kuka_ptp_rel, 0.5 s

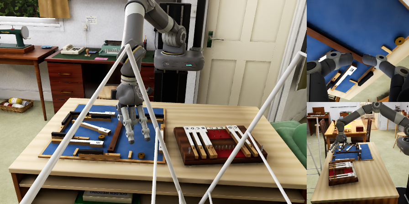R joints 34 56 35 71 -57 71 -44, 726 -193 84, 3 -8 -100, 86 50 -1, 17, tips 0 -21 158, 30 125 157, 0 19 161, -30 125 157. Torso joints 786. Base. Camera 1553 -67 570, -91 -3 -42, -4 100 3

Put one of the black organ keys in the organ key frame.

PTP_REL {A1 3.45, A2 4.84, A3 -3.65, A4 -11.74, A5 -0.70, A6 3.42, A7 5.37}
GRIP(17.2)
